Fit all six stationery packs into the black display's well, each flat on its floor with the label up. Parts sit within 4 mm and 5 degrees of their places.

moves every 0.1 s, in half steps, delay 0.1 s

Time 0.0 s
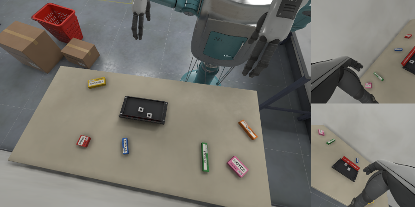C566 R484603385500600500467500405096t515488623i521606624m504606625e472602460 L562577320500600500533500595096t515512623i521394624m504394625e625570367

hold
B501497500
B505490500
B510480501
B515470502
B519462502
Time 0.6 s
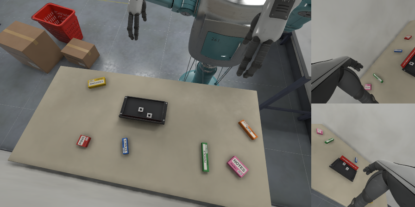C566 R476603384500600500468500405096t515488623i521606624m504606625e463602458 L554577318500600500532500595096t515512623i521394624m504394625e617570366

B522455502
B525449502
B527444502
B528442503
B529442503
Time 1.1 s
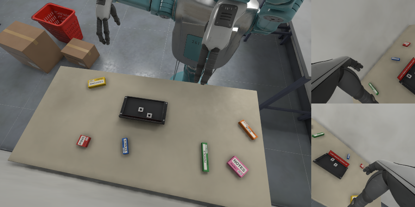C566 R444603379500600500468500405096t515488623i521606624m504606625e431602453 L522577314500600500531500595096t515512623i521394624m504394625e586570362

B528443503
B527445502
B525450502
B522456502
B518463502
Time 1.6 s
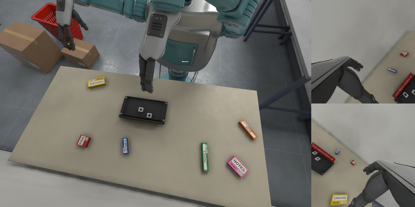C566 R412603373500600500469500405096t515488623i521606624m504606625e398602447 L491578309500600500531500595096t515512623i521394624m504394625e554570357

B514471502
B509481501
B504491500
hold
hold
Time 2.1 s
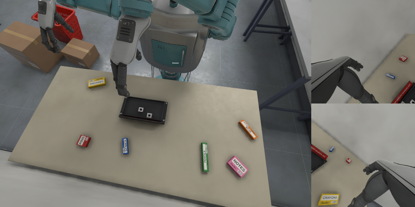C566 R403603371500600500470500405096t515488623i521606624m504606625e388602445 L482577307500600500530500595096t515512623i521394624m504394625e544570356

hold
hold
hold
hold
R500504500500498500500
R500526500500492500500t500506501i500494501m500494500
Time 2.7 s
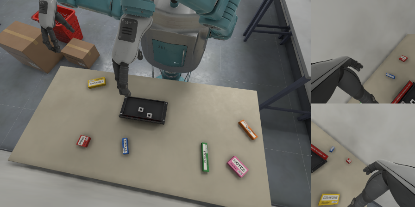C566 R403603371500600500470500405096t515488623i521606624m504606625e388602445 L482577307500600500530500595096t515512623i521394624m504394625e544570356

R502550500500484500500t500511501i500489501m500488500
R502574500500480500500t500511501i500488501m500488500
R502592500500480500500t500512500i500489500m500488500
R502602500500480500500t500503500i500499500m500499500
R502602500500480500500t500507500i500496500m500498500
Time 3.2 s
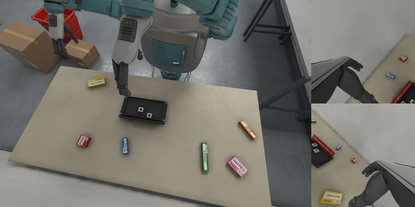C566 R404621371500600500485500401074t515502624i521591626m504592625e387614453 L482577307500600500530500595096t515512623i521394624m504394625e544570356

R500602500500480500500t500503500i500497500m500496500
R500602500500478498500t500504500i500498500m500498500
R500602500500478498500t500501500i500499500m500499500
R500602500500480500500t500502500m500499500e512532530
R502602500498480500500t500506500i500496500m500498500e511528522
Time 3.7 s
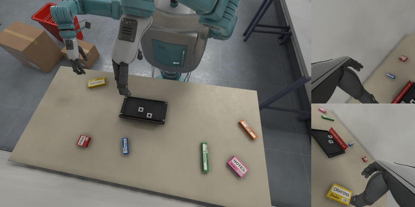C566 R404649371500600500504500400068t515506624i521589626m504590625e390624463 L482577307500600500530500595096t515512623i521394624m504394625e544570356

R502598500498480500500t500501500i500500499m500499500e508520519
R500584500500480500500t500498500i500500499m500499500e504510511
R498566500500482500500i500501500
R498544500500488500500
R500530502
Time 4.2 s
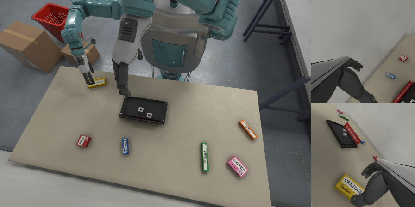C566 R404671371500600500522500402067t515506624i521588625m504588625e391627465 L482578307500600500530500595096t515512623i521394624m504394625e544570356

hold
R500504500
hold
hold
hold
R502514498
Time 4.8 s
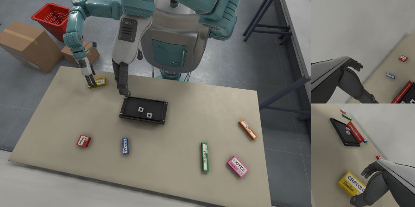C566 R404674371500600500523500403067t515506624i521588625m504588625e391627465 L482577307500600500530500595096t515512623i521394624m504394625e544570356

R501530496
R500532498
R500526500
R500514500
hold
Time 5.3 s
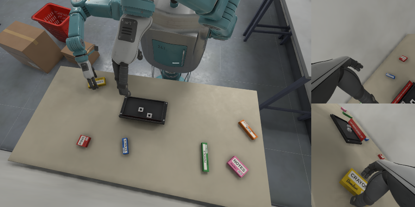C566 R404680371500600500523500403067t515506624i521588625m504588625e390626465 L482577307500600500530500595096t515512623i521394624m504394625e544570356

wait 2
R500502500t500506500i500494500m500494500
Rt500511500i500489500m500489500
R500502500t500512500i500488500m500488500
Rt500501500i500499500m500499500
Rt500504500i500498500m500500499
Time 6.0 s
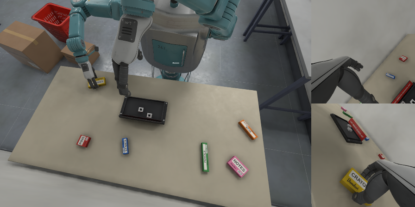C566 R404681371500600500523500403050t515514625i521579626m504579626e390626465 L482577307500600500530500595096t515512623i521394624m504394625e544570356

Rt500509499i500495499m500499499
Rt501511498i500493499m500496499
Rt501510499i500492499m500495500
R500494500t501510499
R500484500
R502468500
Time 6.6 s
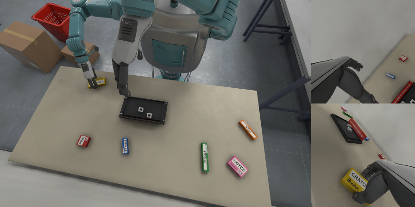C566 R404680371500600500523500403047t515516624i521577625m504578625e390626465 L482577307500600500530500595096t515512623i521394624m504394625e544570356

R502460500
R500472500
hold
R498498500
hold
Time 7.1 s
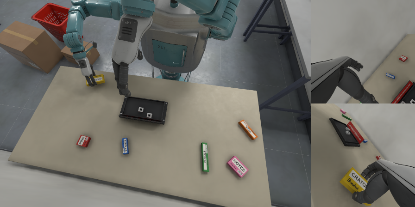C566 R404674371500600500523500403047t515516624i521577625m504578625e391626465 L482577307500600500530500595096t515512623i521394624m504394625e544570356

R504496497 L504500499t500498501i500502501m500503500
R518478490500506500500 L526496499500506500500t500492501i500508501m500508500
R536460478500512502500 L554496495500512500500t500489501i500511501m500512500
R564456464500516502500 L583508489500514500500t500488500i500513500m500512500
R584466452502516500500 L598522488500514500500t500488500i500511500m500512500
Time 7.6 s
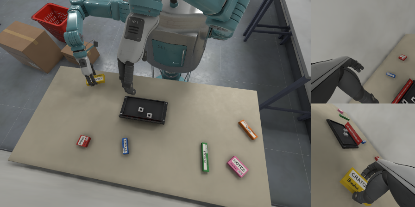C566 R409668367499600500517500401047t515516624i521577625m504578625e389623459 L489577307500600500536500593084t515503624i521404626m504403625e559570349

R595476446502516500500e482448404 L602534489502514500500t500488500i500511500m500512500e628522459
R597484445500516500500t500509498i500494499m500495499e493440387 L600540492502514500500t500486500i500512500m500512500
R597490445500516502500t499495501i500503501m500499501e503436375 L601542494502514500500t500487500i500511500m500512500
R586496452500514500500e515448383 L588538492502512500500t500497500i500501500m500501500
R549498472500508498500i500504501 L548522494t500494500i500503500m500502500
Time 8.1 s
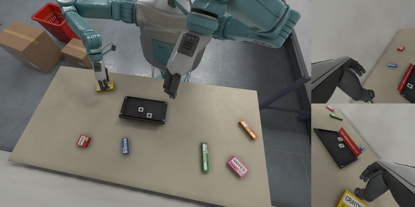C566 R434663353498600502503502400033t515524624i521571625m504573625e387608430 L517587304500600500547500588047t515484624i521422626m504421625e590578341

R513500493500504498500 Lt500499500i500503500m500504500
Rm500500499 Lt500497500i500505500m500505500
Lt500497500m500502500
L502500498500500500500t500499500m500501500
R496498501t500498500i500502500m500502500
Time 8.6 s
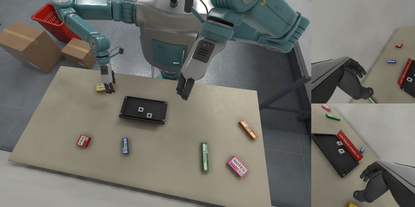C566 R438663351499600502500502400039t515520625i521574625m504574625e388607427 L520588304500600500549500587041t515481624i521425626m504424625e591579341

R478490513500496500500t500493500i500508500m500508500
R457484527500490498500t500487500i500513500m500513500
R433500542498488498500t500488500i500512500m500512500 L500500502
R420524549498488498500i500507500m500507500
R431544543500488498500
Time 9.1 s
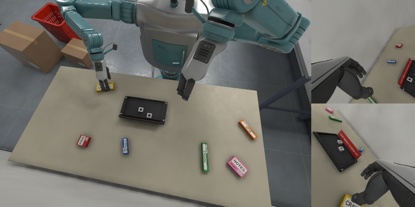C566 R427662358499600500507500400064t515508625i521587626m504586625e386616446 L520588304500600500549500587041t515481624i521425626m504425625e591579341

R453550530500490500500
R475544515500494500500
R491532506
R498516500
R500506500
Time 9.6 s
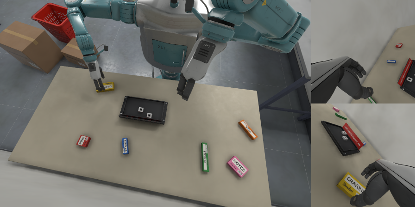C566 R419673363500600500513500401067t515506625i521588626m504588625e387621454 L520588304500600500549500587041t515481624i521425626m504425625e591579341

hold
hold
hold
R501518496500498500500
R503534493
R503536495
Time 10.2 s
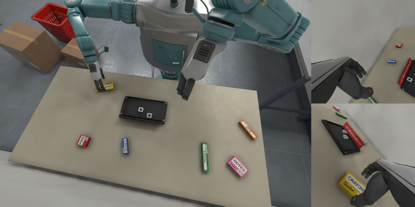C566 R419676363500600500513500401067t515506625i521588626m504588625e387621453 L520588304500600500549500587041t515481624i521425626m504425625e591579341

R502526500
R500514502
hold
hold
hold
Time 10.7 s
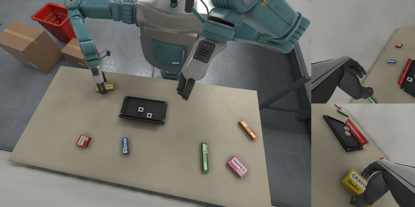C566 R419680362500600500513500401067t515506625i521588626m504588625e387621452 L520588304500600500549500587041t515481624i521425626m504425625e591579341

R500502500t500505500i500495500m500494500
Rt500510500i500490500m500489500
R500502498t500511500i500489500m500488500
Rt500510500i500494500m500495500
Rt500498500i500495500m500496500
Rt500501500i500498500m500499500
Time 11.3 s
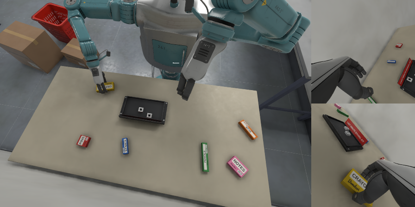C566 R419681362500600500513500401048t515514625i521578626m504578625e387621452 L520588304500600500549500587041t515481624i521425626m504425625e591579341

Rt501506499i500496499m500497499
Rt501512498i500495499
R500494500
R500484500t500511498i500493499m500495499
R500468502t500510499
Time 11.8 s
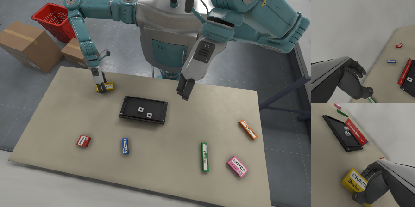C566 R419679362500600500513500401047t515515624i521577625m504577625e387621452 L520588304500600500549500587041t515481624i521425626m504425625e591579341

R500460502
R500470500
hold
hold
hold
R514480491500506500500 L526496497500506500500
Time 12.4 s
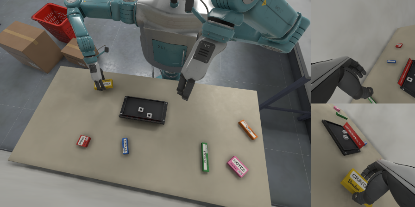C566 R419674362500600500513500401046t515515624i521576625m504576625e387621453 L520588304500600500549500587041t515481624i521425626m504425625e591579341

R534460479500512502500 L552496495500510500500
R562456465500514502500e493456426 L580512492500512500500
R581466455502514500500e498442398 L592532491500514500500
R590476449502514500500e508440382 L596546491500514500500
R591486447502514500500e523444373 L596552491502512500500
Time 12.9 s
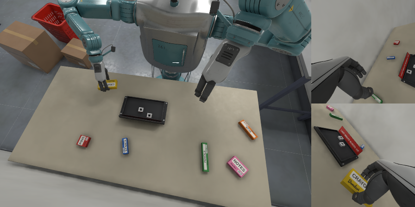C566 R433665354500600501503501400046t515515624i521576625m504576625e387609432 L537592302500600500557500582041t515481624i521425626m504425625e609588343

R593494444500514500500e537452370 L594554489502512500500
R593498446500514500500e551460371 L590554492500512500500
R593508448500514500500e562472375 L588558492500514500500
R590516449500514500500e570482384 L588560492500514500500
R575526458500514500500e565496407 L586564493502512500500e538528525
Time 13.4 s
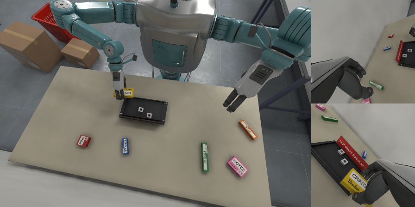C566 R457665340499600502490502401046t515515624i521576625m504576625e401600398 L562607299500600500567500575041t515481624i521425626m504425625e629603351

R555530470500512500500 L584566493502512500500
R529530484500508500500 L580570492500512500500
R511526494 L580572494500512500500
R500514500 L576574495500514500500
L574576493500514500500
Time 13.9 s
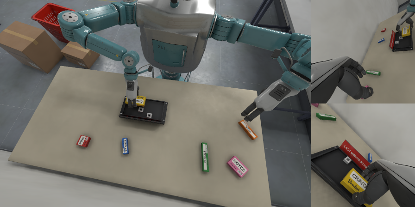C566 R467672334499600503482502402046t515515624i521576625m504576625e408603388 L584626297500600500575500566041t515481624i521425626m504425625e640614363

R500500500 L572580493500512500500
L568582494500512500500
L562586493500512498500
L556590495500514498500
L548596496500514500500
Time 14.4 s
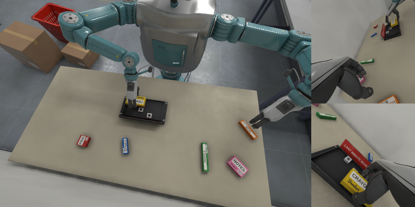C566 R467673334499600502482502402046t515515624i521576625m504576625e408603388 L602648296500600500582500557041t515481624i521425626m504425625e645619372

L540596496500512500500
L526586497498512500500
L514570499498512500500
L506550501500508500500
L502532500
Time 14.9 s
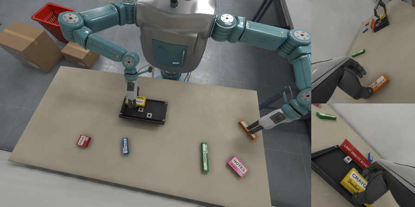C566 R467673334499600502482502402046t515515624i521576625m504576625e408603388 L610670295499600500588500547041t515481624i521425626m504425625e646621373

L500516500
hold
hold
hold
hold
R498502502 L498506500
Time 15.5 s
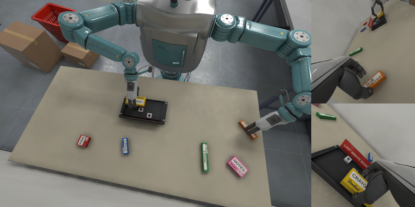C566 R467673334499600502482502402046t515515624i521576625m504576625e408603388 L610673295500600500588500547041t515481624i521425626m504425625e646621373

R496506503 L498512502
R496510503 L498518502
R498510500 L500522502
R500506498 L500522500
R499504496 L500518500
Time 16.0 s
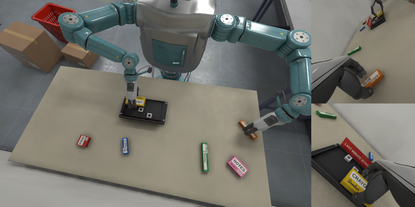C566 R467675334499600503482502402046t515515624i521576625m504576625e408604388 L610678295500600500588500547041t515481624i521425626m504425625e646622373

R499504496 L500514500
R500508498 L500510500
R498510502496500501500 L500506500
R497510505494500501500
hold
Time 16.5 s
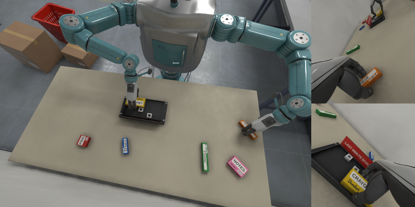C566 R466677334499600500482500402046t515515624i521576625m504576625e407606388 L610681295500600500588500547041t515481624i521425626m504425625e646622373

hold
hold
R500502500t500506500i500497500m500498500 Lt500495500i500506500m500506500
Rt501500500i500499500m500499500 L500502500t500489500i500512500m500511500
R500502500t500499500i500501500m500501500 Lt500488500i500513500m500512500
R500500500t500498500i500502500m500502500 Lt500490500i500506500m500505500
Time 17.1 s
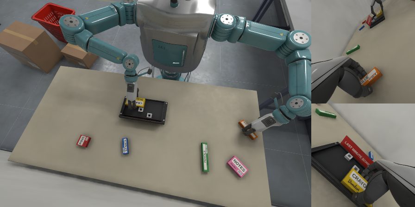C566 R466677334499600500482500402048t515513624i521577625m504577625e407606388 L610681296500600500588500547023t515473625i521435626m504434626e646622373

R500490502t500498500i500503500m500503500 Lt500501500m500502500
R500474502t500497500i500503500m500503500e501478506 Lt500497499i500504499m500501499
R500450500t500493500i500508500m500508500e498466513 Lt500493498i500507498m500503499
R502436500t500495500e499464515 L500498500t501489497i500508498
R500454500e500474510 L500492500m500503499
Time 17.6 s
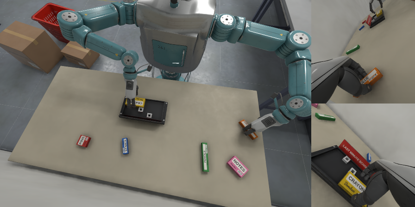C566 R466668335499600500482500402062t515508624i522585626m504585625e407600390 L610681296500600500588500547021t515472625i521437626m504436625e646622373

L500484500t501488497i499508498m500504499
R500500500500500500500 L500472500t501489497
L500462500
R500500500 L500472500
L500488500
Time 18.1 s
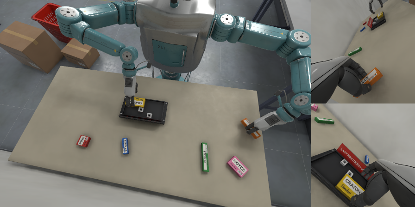C566 R466666335499600500482499402064t515507624i522586625m504586625e407599390 L610674296500600500588500547020t515472624i521437626m504436626e646621373

hold
hold
R496482478500494500500t500498500i500503500m500502500 L479480506500490500500
R492466453500488500500t500492500i500508500m500508500 L454462514500480500500
R486468423500484500500t500487500i500513500m500513500 L427460523500478500500
